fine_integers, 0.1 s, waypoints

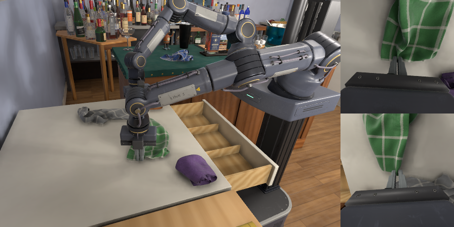R 600 -139 824, 0 16 -99, 100 0 0, 7. L 673 109 794, -4 -10 -99, -93 38 0, 3. Base. Camera 837 680 1301, -37 -79 -49, -91 41 4
59976,-13876,82411,-21370,-21428,-1713,725,67328,10851,79404,17068,-25347,903,273,0,0,0

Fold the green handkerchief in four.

60052,-13770,82405,-21376,-21426,-1708,455,67330,10865,79402,17207,-25244,970,62,-22,-4,-1
